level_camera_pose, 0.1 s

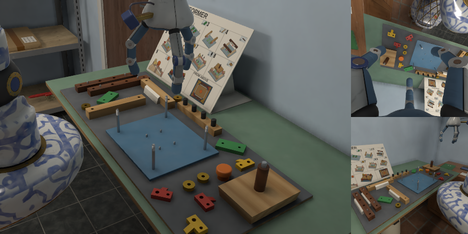R -10 281 640, -2 100 0, -32 -1 95, 105, tips 0 -63 147, 51 30 147, -51 30 147. Base. Camera 609, 2 51 86, 100 -3 0
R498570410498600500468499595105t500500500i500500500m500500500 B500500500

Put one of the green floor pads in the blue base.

R504579418500600500478500598088t500508500i491494500m509494500
